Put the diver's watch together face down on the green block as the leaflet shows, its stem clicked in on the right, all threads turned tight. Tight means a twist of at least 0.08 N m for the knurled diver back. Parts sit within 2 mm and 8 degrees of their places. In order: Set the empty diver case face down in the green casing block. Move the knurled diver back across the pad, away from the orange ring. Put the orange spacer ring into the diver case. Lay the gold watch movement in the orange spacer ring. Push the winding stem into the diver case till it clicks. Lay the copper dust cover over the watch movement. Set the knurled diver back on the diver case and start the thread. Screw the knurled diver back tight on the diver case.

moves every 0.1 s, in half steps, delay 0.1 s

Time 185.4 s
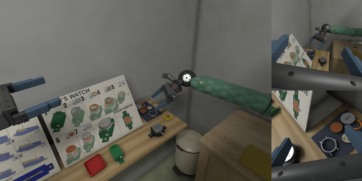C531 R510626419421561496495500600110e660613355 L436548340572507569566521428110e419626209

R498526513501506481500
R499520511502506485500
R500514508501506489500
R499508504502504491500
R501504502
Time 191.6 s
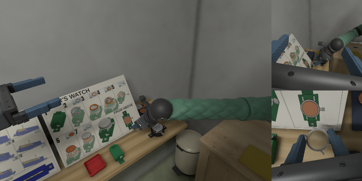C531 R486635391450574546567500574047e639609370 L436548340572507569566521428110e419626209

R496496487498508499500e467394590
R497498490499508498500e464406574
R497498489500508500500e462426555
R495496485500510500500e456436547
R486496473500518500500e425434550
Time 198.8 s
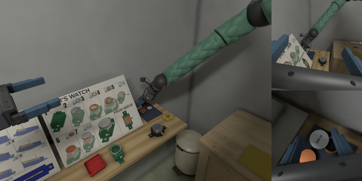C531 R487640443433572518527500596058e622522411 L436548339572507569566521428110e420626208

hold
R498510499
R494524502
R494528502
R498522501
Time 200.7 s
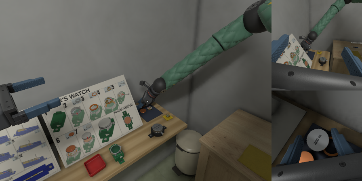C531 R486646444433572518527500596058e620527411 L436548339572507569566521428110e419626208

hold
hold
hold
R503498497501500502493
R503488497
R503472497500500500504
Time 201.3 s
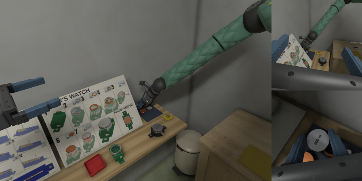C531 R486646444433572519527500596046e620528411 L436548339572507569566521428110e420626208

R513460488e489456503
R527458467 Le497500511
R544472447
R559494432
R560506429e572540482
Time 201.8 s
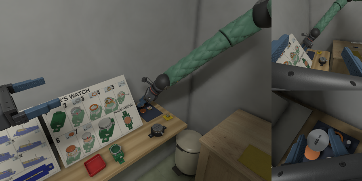C531 R491638438434572519527500596046e630524410 L436548339572507569566521428110e420626208

R556524431e566558478
R542526445e552562478
R531522464
R518512478
hold
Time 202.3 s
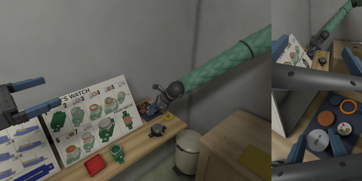C531 R504643422433572519527500596046e649538404 L436548339572507569566521428110e419626209

hold
R501498498
hold
R501502498
R501510498
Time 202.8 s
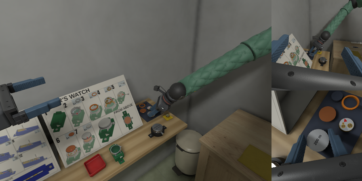C531 R505644421433572519527500596046e650539403 L436548340572507569566521428110e419626209

R501516498
R502516499
R502510499
hold
hold
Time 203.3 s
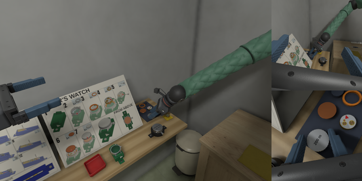C531 R505648422433572518527500596046e650542403 L436548340572507569566521428110e419626209

R501498498500500500511
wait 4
R501498498
hold
hold
hold
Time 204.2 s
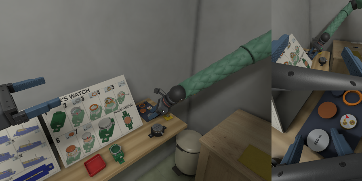C531 R505648421433572518527500596057e649543403 L436548340572507569566521428110e419626209

hold
hold
R499496498
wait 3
R502478499500500500493
R500462500
R495458512500492500500
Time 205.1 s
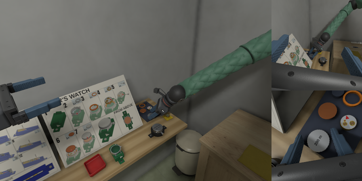C531 R504646421433572518527500596057e650542403 L436548340572507569566521428110e419626209

R489462526500482500500
R483470534500478500500
R483486532499480498500
R483492534500480500500
R490490535502482499500e346372515
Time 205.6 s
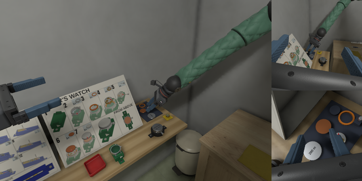C531 R501639428431572508513500599050e635518409 L436548340572507569566521428110e419626209

R494490529502486499500e389424506
R496494520499488498500e436474503
R500502513499490498500e461506503
R498500513500490500500e463506503
R496502514500490500500e463508503
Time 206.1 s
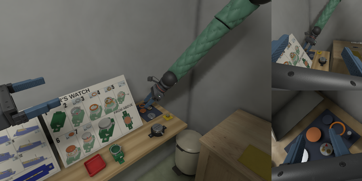C531 R498637436431572500499500600050e616502411 L436548339572507569566521428110e419626209

R492500515500490500500e465508502
R493502519500490500500e465512502
R490506530500482500500e457522503
R486512544502474499500e442532503
R487512540502478499500e444534502
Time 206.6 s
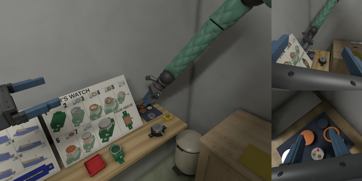C531 R496639441431572491488500599050e610503411 L436548339572507569566521428110e419626208

R490510524500486500500e461534501
R497502511
R501496504501498502500
R504496499
R503498497500500500500
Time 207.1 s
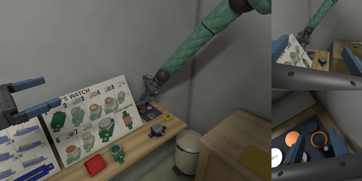C531 R493641448433572483476500597050e604507412 L436548340572507569566521428110e420626208

R499500498
R496512499
R495522497
R497526497
R500522500500500500500
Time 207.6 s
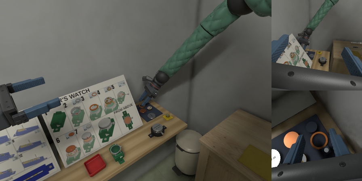C531 R492643448433572483475500597050e602510412 L436548339572507569566521428110e420626208

R502512499
hold
hold
hold
hold
R502498499500500500486
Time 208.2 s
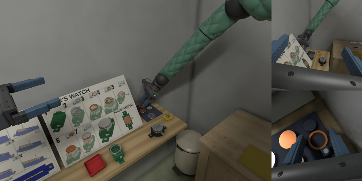C531 R492648448433573483475500597050e601512412 L436548339572507569566521428110e420626208

hold
hold
hold
R503492497
R501480498500500500496
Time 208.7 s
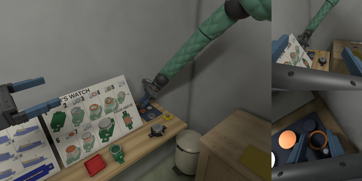C531 R492648448433573483475500597039e600512412 L436548339572507569566521428110e420626208

R503466491
R506452477
R514454456
R525468425e533474498
R530484405e539486499
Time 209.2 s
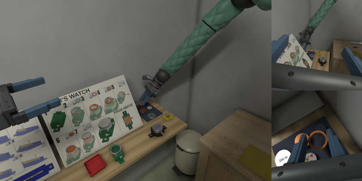C531 R493639441434573483476500597039e604503411 L436548339572507569566521428110e420626208

R521488397
R508490395
R496490397e489490499
R485492396e475490499
R476492399e475504501
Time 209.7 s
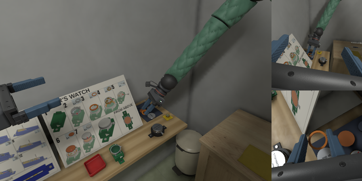C531 R496636413433573483475500597039e612498411 L436548339572507569566521428110e420626208

R468494401e476518503
R460492403e474530504
R456494409
R447496409e476558505
R442496413e476566505
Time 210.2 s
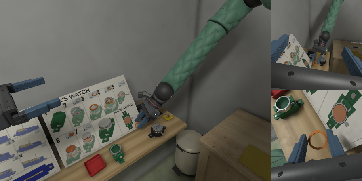C531 R485635388434573483475500597039e609503411 L436548339572507569566521428110e419626209

R440496414e474578504
R438496419
R440498426
R448496438
R463498455e457528496
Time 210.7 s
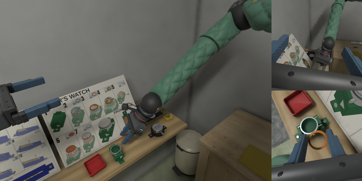C531 R468635366434573483475500597039e604523412 L436548339572507569566521428110e419626209

R480498475
hold
hold
hold
hold
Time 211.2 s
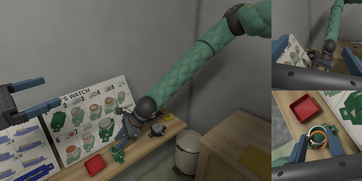C531 R464635362433573483475500597039e600528411 L436548339572507569566521428110e419626209

hold
R488506493
R476516490
R481524491
R490522495
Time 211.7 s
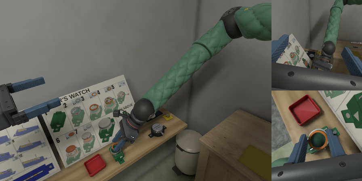C531 R461637361434573483475500597039e597530411 L436548339572507569566521428110e419626208

R499512498
R502502499
hold
hold
R502498499500500500511
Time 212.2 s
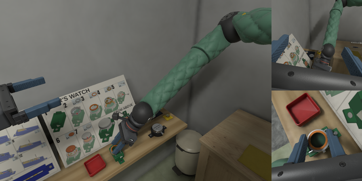C531 R459640361433573483475500597039e596534410 L436548339572507569566521428110e419626209

hold
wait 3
R503496497
hold
hold
hold
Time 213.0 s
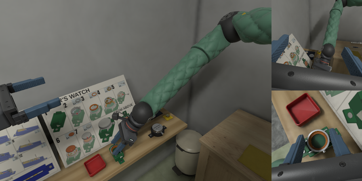C531 R459640361434573483475500597050e596534410 L436548339572507569566521428110e419626209

hold
Re504514499
Re513534496
Re515536495
Re513536494
Re517540493
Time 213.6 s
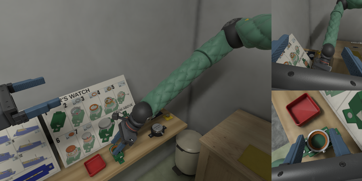C531 R459640361434573483475500597050e600540410 L436548339572507569566521428110e419626209

Re518546490
Re520546490
Re519548488
Re519550486
Re518550484
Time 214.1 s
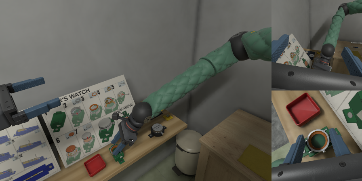C531 R459640361434573483475500597050e607553407 L436548339572507569566521428110e419626209

Re518552482
Re519556480
Re516556478
Re515558474
Re515558473
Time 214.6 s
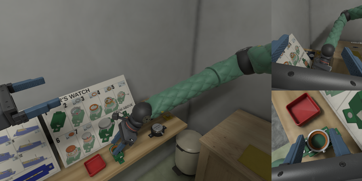C531 R459640361434573483475500597050e614568402 L436548339572507569566521428110e419626209

Re512556471
Re512558469
Re511558467
R502496499501500502491e509554468
R502480499e505530482
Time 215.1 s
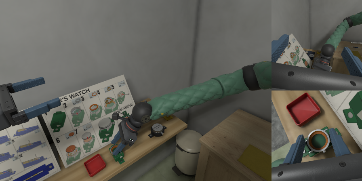C531 R459640361434573483475501597050e619584393 L436548339572507569566521428110e419626209

R506460500500500500500e501498502
R530456516500496500500
R562464533500490500500
R587476551500486500500
R591486558500484500500
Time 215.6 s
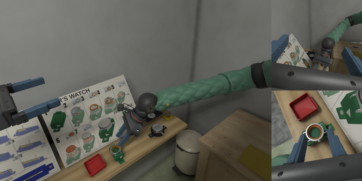C531 R466633365434573481472500596041e627582393 L436548339572507569566521428110e419626209

R587492566500484500500
R582496571500484500500
R576500577499482498500
R571502583499482498500e540470500
R562502588502482499500
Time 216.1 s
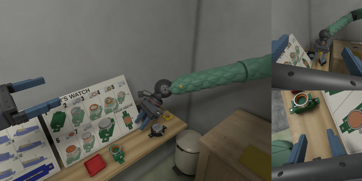C531 R490631385439573469456501590041e647571394 L436548339572507569566521428110e419626209

R555506592502482499500
R550510596500480500500
R540514597500482500500
R528516600502482499500
R521518602502482499500
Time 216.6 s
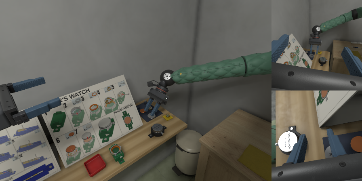C531 R502634409444573461443500582041e651568394 L436548340572507569566521428110e419626209

R514518600502484499500
R508518594502486499500
R504514574502490499500
R502510548502492499500
R501504525
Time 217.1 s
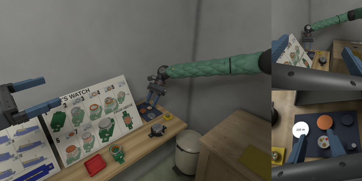C531 R505640436451573453431500572041e639570397 L436548340572507569566521428110e419626209

hold
hold
R502498499
R500500500
R497508497
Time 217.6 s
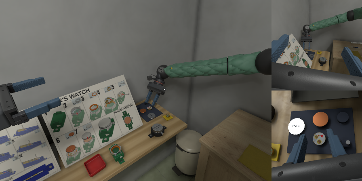C531 R505640438452574453430500572041e636570398 L436548339572507569566521428110e420626208

R493520492
R495526491
R498526494500498500500
R501516498
hold
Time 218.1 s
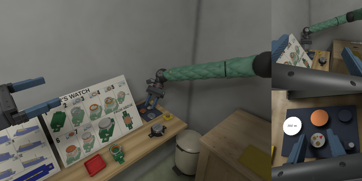C531 R504646437452574453429500571041e634572397 L436548340572507569566521428110e420626208

hold
hold
hold
R501498498500500500485
hold
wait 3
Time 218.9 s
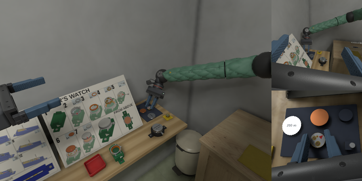C531 R504647437452574453430500571030e633573397 L436548340572507569566521428110e420626208

hold
R502488499500500500495
R502470499e492484509
R502454491500506500500e507478508
R501450475500518500500e531484499
R498456459500530500500
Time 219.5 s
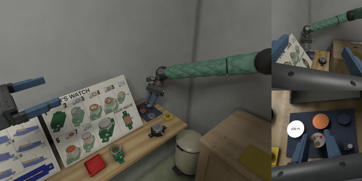C531 R504641436451574454432500574030e636569398 L436548340572507569566521428110e420626208

R496466453501536502500
R495472449501538502500
R493478448498538501500
R489480451498536501500
R490480453500538500500
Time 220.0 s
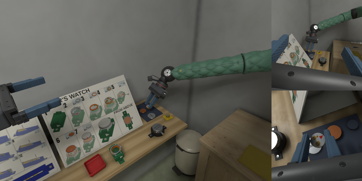C531 R502633423438574473460500592030e651566395 L436548339572507569566521428110e420626208

R487482452500538500500
R488484453500538500500
R487486452500538500500
R485486452500538500500
R483488451500538500500
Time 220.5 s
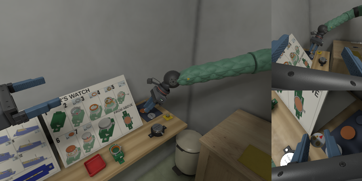C531 R498629412433574494491500600030e657562394 L436548340572507569566521428110e420626209

R482488453500538500500
R482490455500538500500
R480492454501538502500
R478494454501540502500
R476496457500540500500e453564483
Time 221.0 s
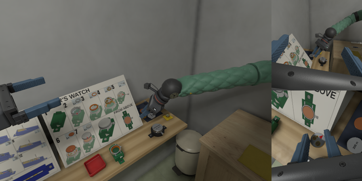C531 R493627399436574520529500596030e654574389 L436548340572507569566521428110e419626209

R476496457500538500500e445562483
R476496455500538500500e438564481
R474498456500538500500e433564480
R475500458502538499500e428554484
R476500461502534499500e424504517
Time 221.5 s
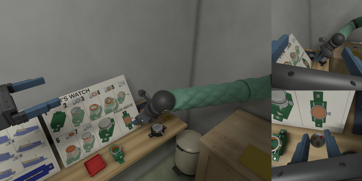C531 R486627388446574539558500581030e641592384 L436548339572507569566521428110e419626209

R480500468500526500500e428438559
R487500477500518500500e435416568
R490502482500518500500e438432550
R490502480498518501500e439454533
R483502472498524501500e422468524
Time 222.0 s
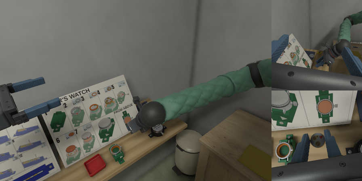C531 R480628380457573553577500563030e623581394 L436548340572507569566521428110e419626209

R474504462499530498500e401488511
R466506456499536498500e390508496
R463508455500538500500e381504492
R465512454500538500500e379488495
R464512457500538500500e377478494
